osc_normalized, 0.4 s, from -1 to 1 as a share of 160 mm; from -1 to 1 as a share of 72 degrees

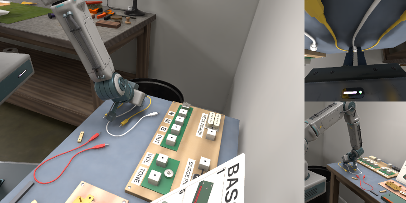R 623 90 16, 34 68 -65, -90 44 0, 10. Camera 660 -571 474, 2 82 -57, 100 2 7

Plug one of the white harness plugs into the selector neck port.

[0.137, -0.067, 0.412, -0.191, -0.141, 0.110, 1.00]
